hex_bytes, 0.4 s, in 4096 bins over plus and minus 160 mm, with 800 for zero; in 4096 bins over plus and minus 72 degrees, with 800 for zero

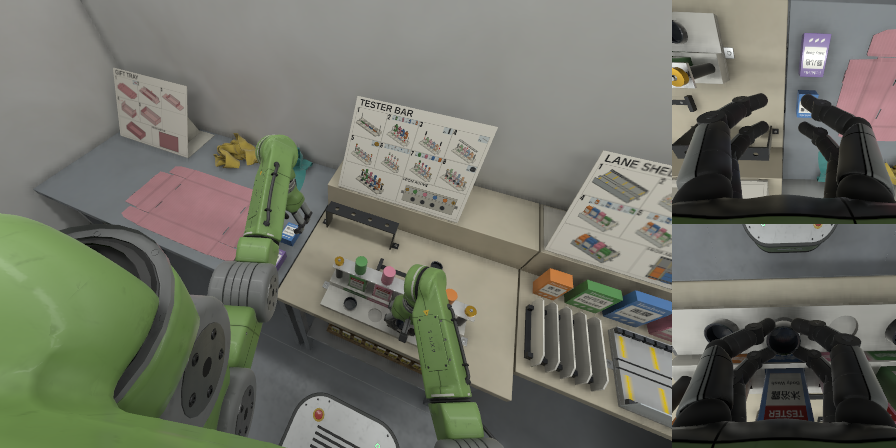R 189 806 259, 0 100 0, -92 0 40, 16, tips 19 -17 146, 18 16 145, -18 17 146, -18 -18 146. L -131 654 501, 0 100 0, -92 0 39, 36, tips 19 26 146, 18 -26 146, -18 -26 146, -18 26 147. Base. Camera 850, 0 80 60, 100 0 0

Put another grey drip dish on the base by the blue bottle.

7FA804831800800800FD7800800800800800800800800800800800800800800800800800800B65800800800800800800800800800800800800800800800
